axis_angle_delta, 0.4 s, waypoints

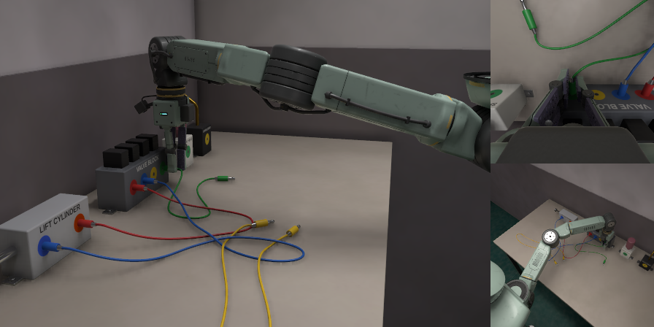R 865 -113 56, -1 0 -100, 1 100 0, 11. Base. Camera 408 936 380, 26 -93 -28, -96 -27 0

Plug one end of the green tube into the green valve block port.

position: 1.4 0.1 0.0; rotation: -0.09 -1.00 -0.01 2.7; gripper: 0.0
base: 0.1 -0.1 0.0
